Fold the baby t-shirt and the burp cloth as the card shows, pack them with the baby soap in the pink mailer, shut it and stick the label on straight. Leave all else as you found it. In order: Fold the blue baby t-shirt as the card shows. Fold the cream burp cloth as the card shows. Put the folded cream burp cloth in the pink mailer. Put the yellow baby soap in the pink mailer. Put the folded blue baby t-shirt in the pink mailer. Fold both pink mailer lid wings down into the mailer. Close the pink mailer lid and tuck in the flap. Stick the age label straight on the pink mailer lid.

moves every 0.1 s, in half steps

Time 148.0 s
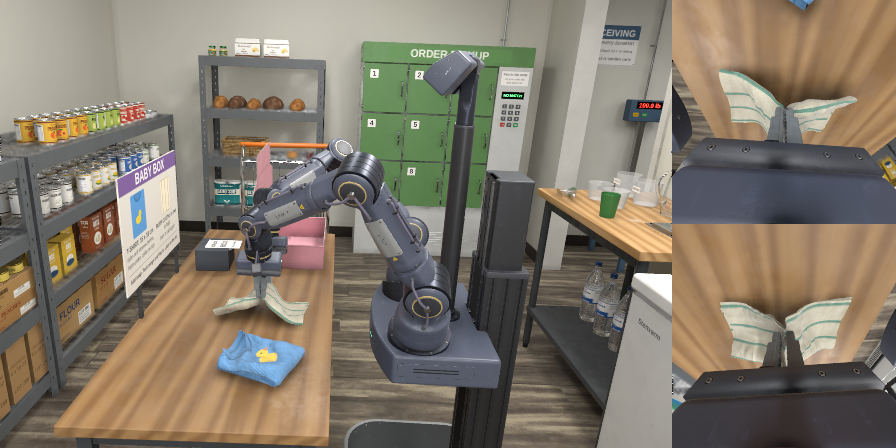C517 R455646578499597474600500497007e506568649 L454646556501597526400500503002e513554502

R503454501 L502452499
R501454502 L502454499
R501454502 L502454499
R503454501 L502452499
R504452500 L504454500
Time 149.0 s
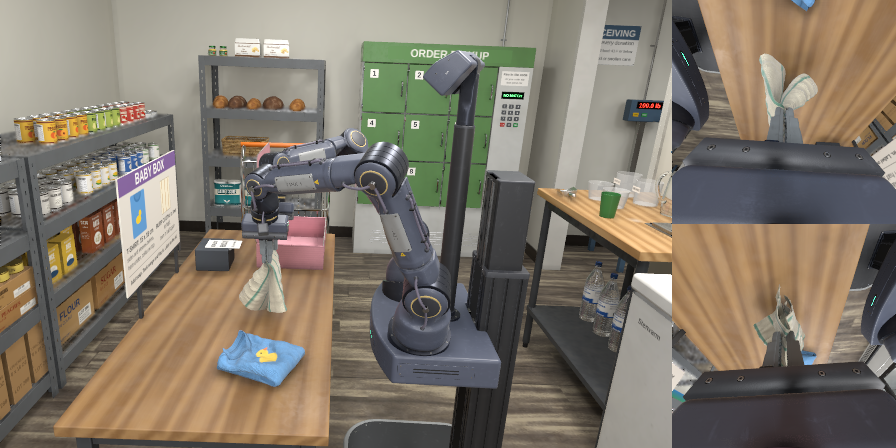C517 R460621577499597474600500497007e515559648 L459621555500597526400500503002e524549500

R524456499 L524456499
R514474502 L515474499
L506490499
hold
R503500501
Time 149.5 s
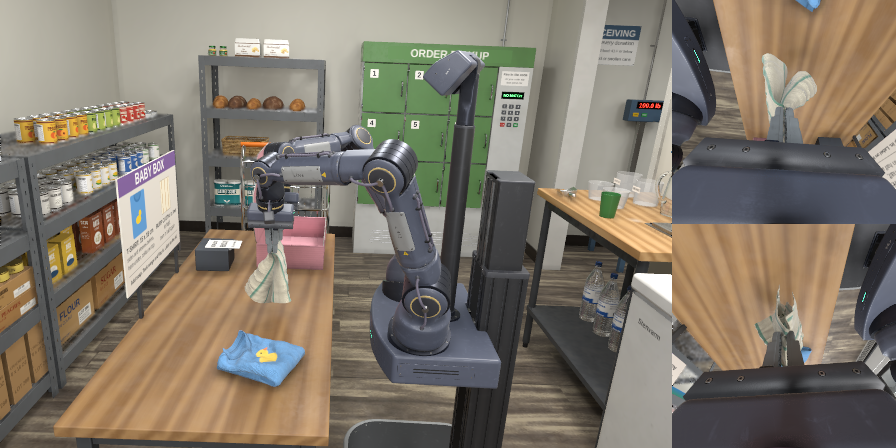C517 R463615577499597474600500497007e518557649 L462615555501597526400500502002e528547499

R503500501e495506503
R489502501501500502500e487512500 L488502499
R470508502 L471506501500500504500
R461510502500500504500 L461508502
R462508503501500506500 L460508500500500504500
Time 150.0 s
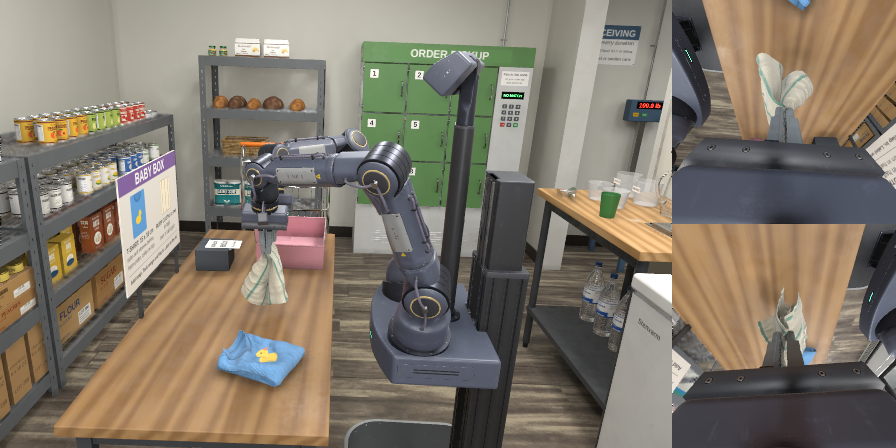C517 R458616577498597474600501497007e514560648 L458616556499597526400499503002e524549500

R463506503501500506500 L462508499499500507500
R463508503500500504500 L464508500
R462508503500502504500 L462508501500500504500
R462508503501500506500 L461508502501500506500
R467508501501500506500 L466510499501500506500
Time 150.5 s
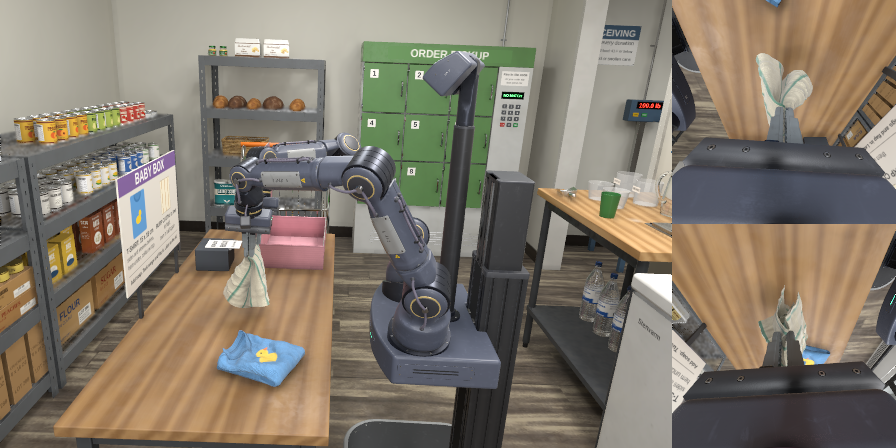C517 R447619578494596474600505497007e509563645 L447619556495596526400495503002e517552503

R471510501501500506500 L472510498499500507500
R474512502499500507500 L475512499499500507500
R477512503499500507500 L476510501501500506500
R477512503501500506500 L476512501501500506500
R477512503501500506500 L478512500499500507500
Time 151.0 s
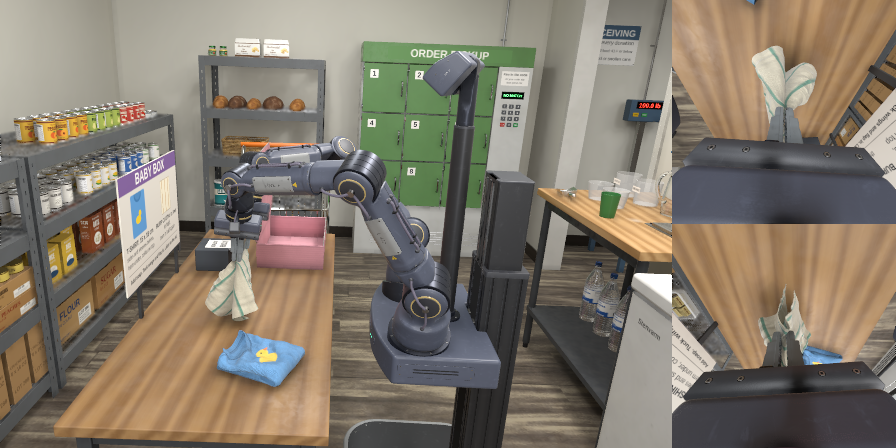C517 R439622578488596474599512497007e506566644 L438622556490596526401488503002e513554504

R492516502501500506500 L491516500499500507500
R510520502502502508500 L509520500499500507500
R521522501500500509500 L521522498500500509500
R522524500499500507500 L523524497502500508500
R525524501501500506500 L524524499501500506500
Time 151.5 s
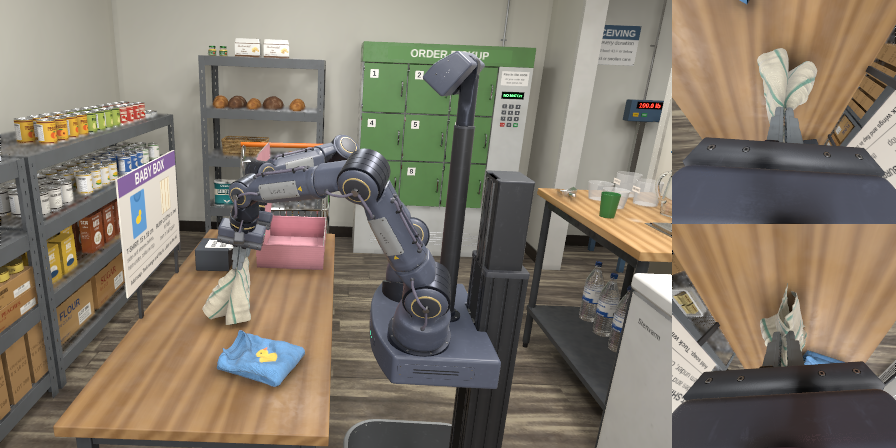C517 R440628578482595474598518497007e508565646 L439628556483595526402482503002e515553502

R530526501501500506500 L528524497499500507500
R531524500501500506500 L532522497499500507500
R531524500501500506500 L532522497501500506500
R531524500501500506500 L530524498501500506500
R531524500501502506500 L530524498499500507500
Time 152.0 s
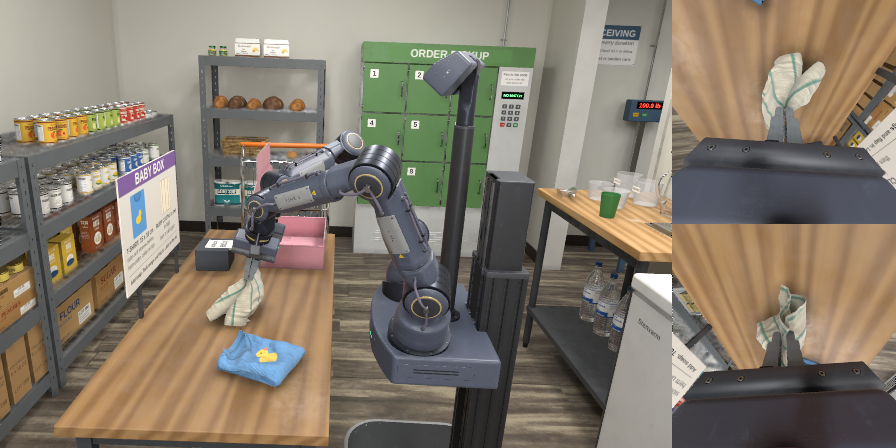C517 R448636578476594475597524498007e513561649 L447635556477594527403476503002e521550500

R531522500499502507500 L530524498499500507500
R531522500499500507500e513492509 L530524498501500506500
R532524502501500506500 L530524498501500506500
R531524500501500506500 L530522498501500506500
R531524500501500506500 L530522498499500507500
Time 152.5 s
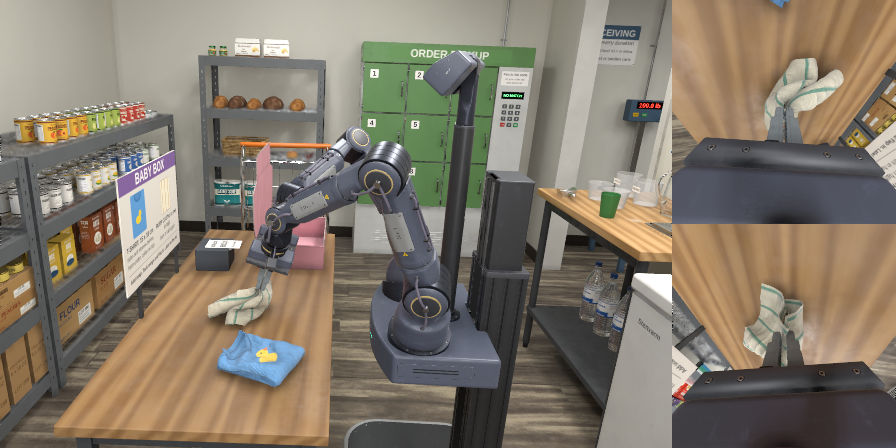C517 R455642578470592475595530497007e517558650 L455642556472592527405470503002e526548499

R530522501501500506500 L530522498499500507500
R527522500501500506500 L528522497501500506500
R527522500501500506500 L528522497501500506500
R529522499501500506500 L528524497499500507500
R530522501501500506500 L529522499498500505500
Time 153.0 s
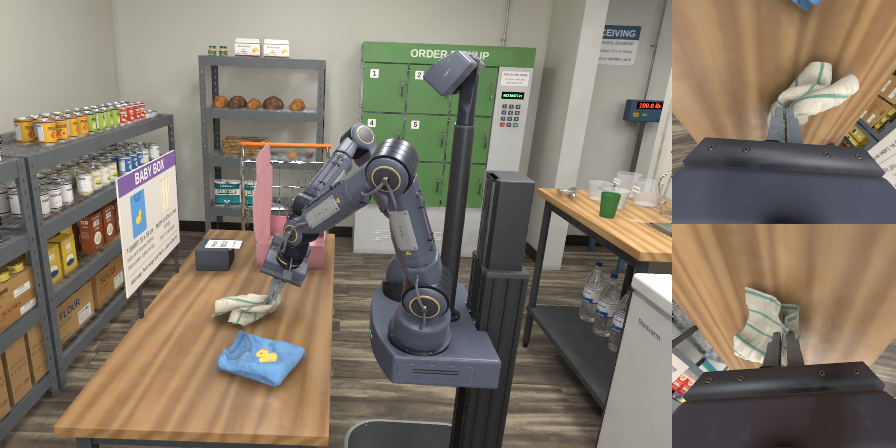C517 R463649577464590475593536497007e521555648 L462649555466590527407464503002e529547500

R530524501501500506500 L529522499498500505500
R529524499501500506500 L528522497499500507500
R529522499501500506500 L528522497501498506500
R528522502501500506500 L528522497501498506500
R530520501501500506500 L529522499499500507500
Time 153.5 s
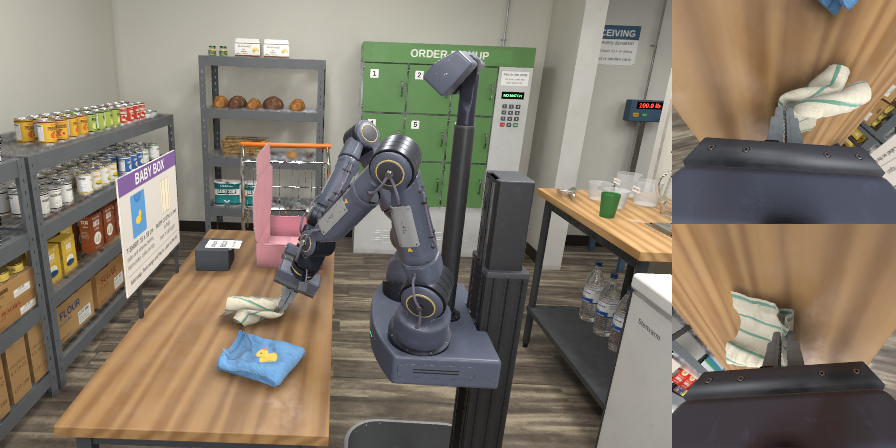C517 R470655577459588475591542497007e523552643 L469655555461588527409459502002e531545504

R531520500501500506500 L530520498499500507500
R531518500501500506500 L532520497499500507500
R531518500502500508500 L532518497499500507500
R522512500 L521510498
hold
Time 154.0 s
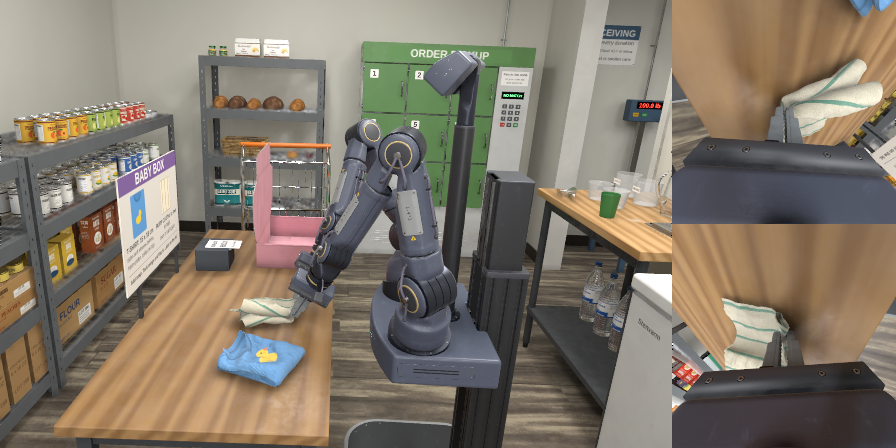C517 R477660577454585475588547498007e524551638 L477660555456586527412453503002e537542522

hold
hold
R503498501500502500505 L502498499500500500510
R503498501499502498504 L504498500499500498509
R504496500500500496515 L505496497500500496520
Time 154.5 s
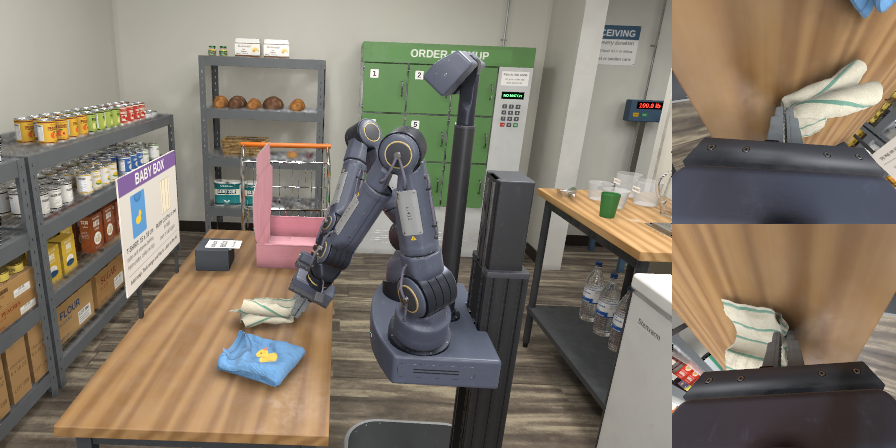C517 R477660577454585476588547497007e524551638 L477660555456586527411454502002e536542521

R507496501499500494500 L505494497500500496500
R506494499499500494527 L505494497500500496526
R506494499500500496500 L505494502500500496500
R506494499499500494500 L505494502501500493500
R509498500500500491500 L509498500499500489500
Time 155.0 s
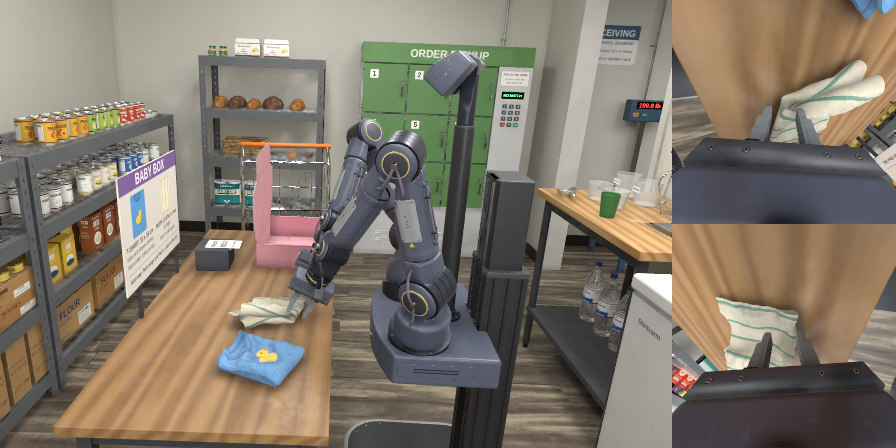C517 R479659577459588475591542497034e525550640 L478659555460588527409458502034e534543508

R513500500500500487500 L513500498500500487500
R515502499501500484500 L516500501499500485500
R515500499499500485500 L516500501499500485500
R516500501499500485500 L516502501499500485500
R515500499499500485500 L517500498499500485500
